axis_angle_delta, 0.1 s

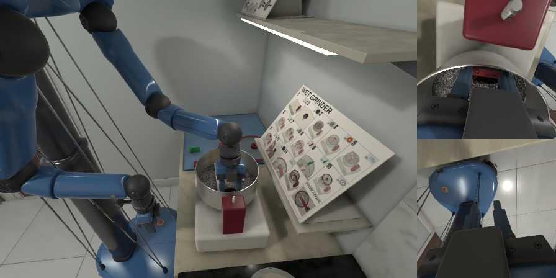R 205 -217 74, -1 0 -100, 0 -100 0, 26. L 500 -197 203, -1 -21 -98, -100 4 0, 45. Base. Camera 409 -620 758, 4 80 -59, 100 -8 -4

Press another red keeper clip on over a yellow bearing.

right position: -0.1 0.0 0.0
left position: -0.1 0.1 0.0; rotation: 0.96 -0.27 0.05 0.4; gripper: 6.0
base: 0.0 0.0 0.0
